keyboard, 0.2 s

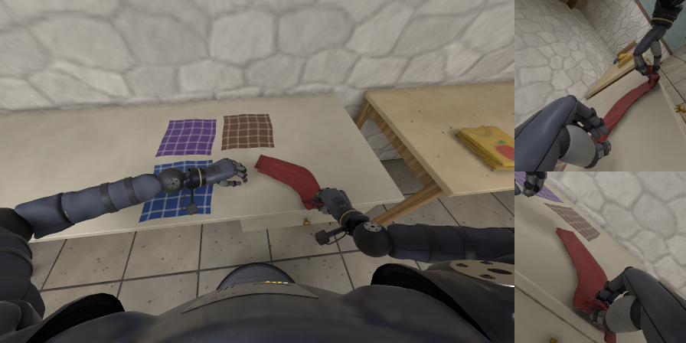R 212 553 249, -5 95 29, -17 -30 94, 4, tips 15 38 125, 21 57 126, 4 57 126, -12 50 122, -28 52 109. L -58 516 320, 48 85 22, -77 53 -36, 8, tips 15 -35 124, 21 -58 125, 4 -58 125, -12 -59 122, -28 -61 109. Base. Head -5 55. Camera 1394, 0 82 57, 100 0 0

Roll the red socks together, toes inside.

R> x4 thumb 1 3 -2 index 1 -2 -1
